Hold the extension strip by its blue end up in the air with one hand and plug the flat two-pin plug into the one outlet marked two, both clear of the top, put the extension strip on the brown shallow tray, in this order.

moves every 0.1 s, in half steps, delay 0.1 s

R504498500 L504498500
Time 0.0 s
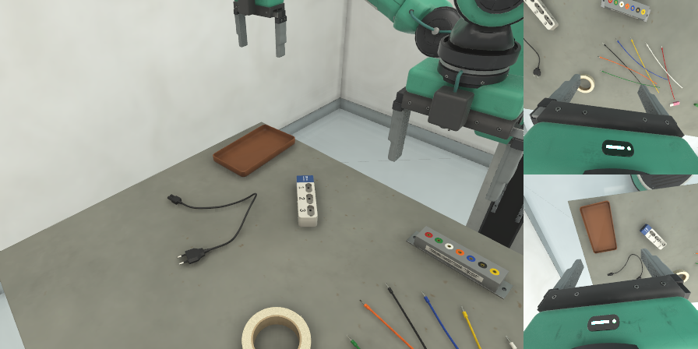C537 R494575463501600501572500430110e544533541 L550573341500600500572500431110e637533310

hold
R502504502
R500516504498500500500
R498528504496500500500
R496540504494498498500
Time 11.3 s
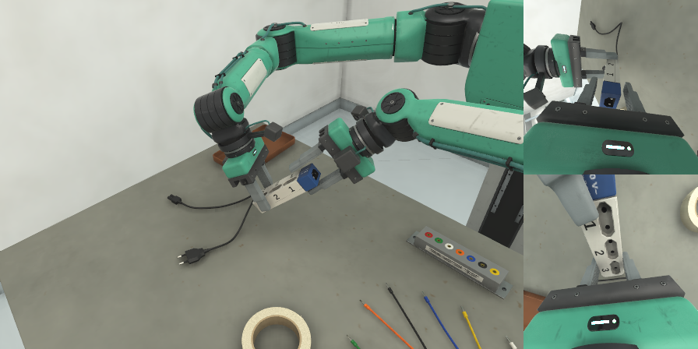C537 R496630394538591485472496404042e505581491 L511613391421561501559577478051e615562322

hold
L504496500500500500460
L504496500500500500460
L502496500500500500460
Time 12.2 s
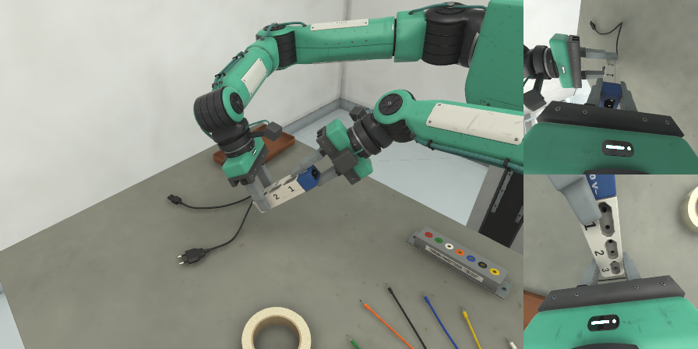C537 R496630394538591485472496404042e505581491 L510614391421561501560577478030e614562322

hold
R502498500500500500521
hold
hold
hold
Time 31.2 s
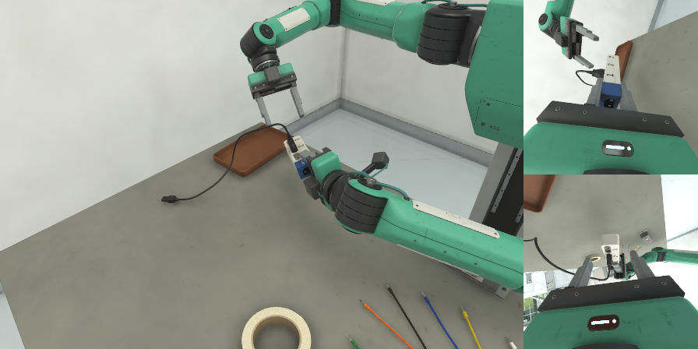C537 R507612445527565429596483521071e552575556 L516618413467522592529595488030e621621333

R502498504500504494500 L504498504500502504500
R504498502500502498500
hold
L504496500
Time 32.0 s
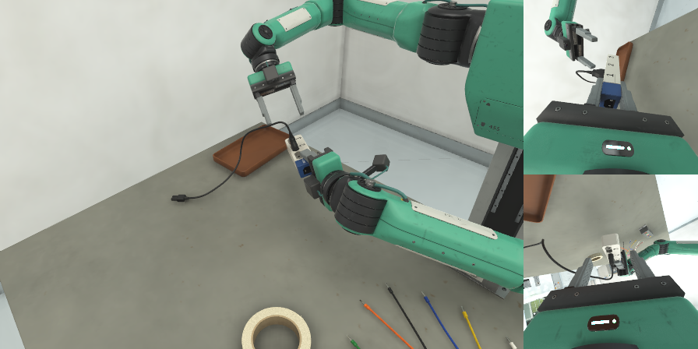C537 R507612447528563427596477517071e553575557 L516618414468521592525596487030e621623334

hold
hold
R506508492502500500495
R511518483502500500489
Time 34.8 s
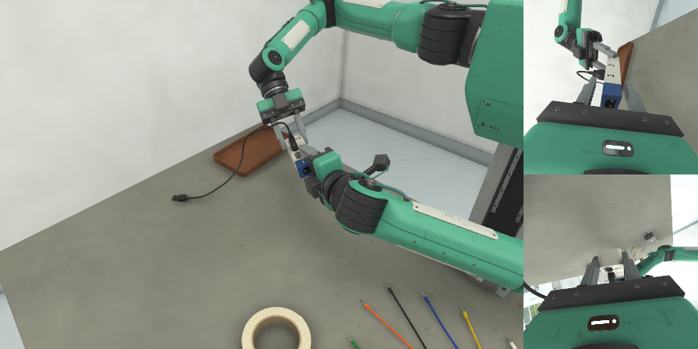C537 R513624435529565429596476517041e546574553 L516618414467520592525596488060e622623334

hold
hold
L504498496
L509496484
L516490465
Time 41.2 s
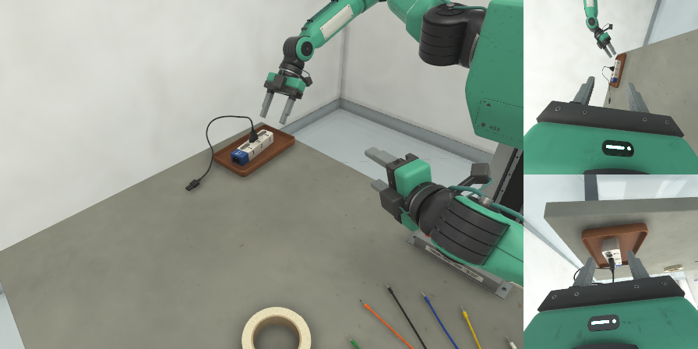C537 R500634491461577450579500439060e591561569 L544604386467520592525596488060e647622309

R519468521
R510484509
R504492504
hold
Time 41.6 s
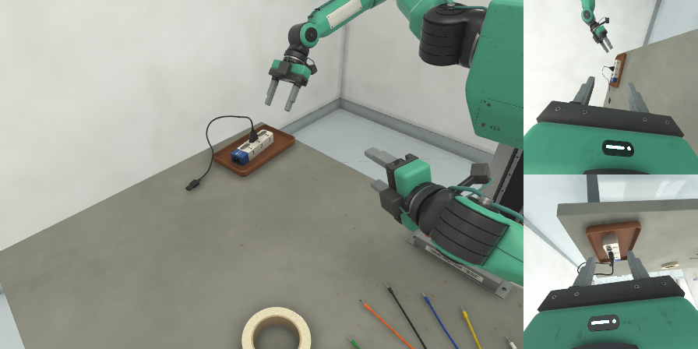C537 R503628495461577449579500439060e601561570 L544604386467520592525596488060e646622310

hold
hold
hold
hold
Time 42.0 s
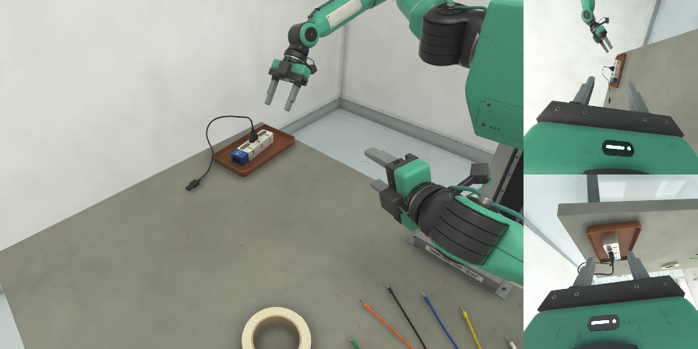C537 R503628495461577449579500439060e601561570 L544604386467520592525596488060e646622310

hold
hold
hold
hold
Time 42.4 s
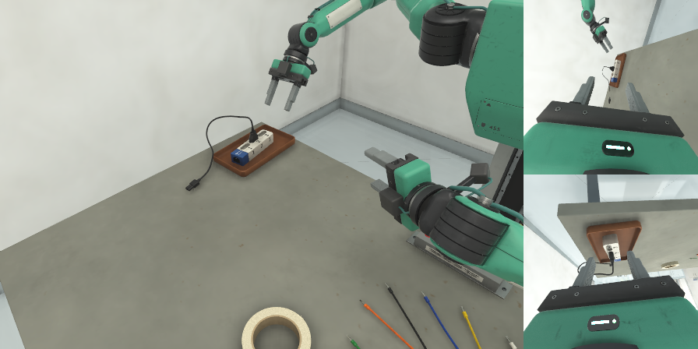C537 R503628495461577449579500439060e601561570 L544604386467520592525596488060e646622310

done
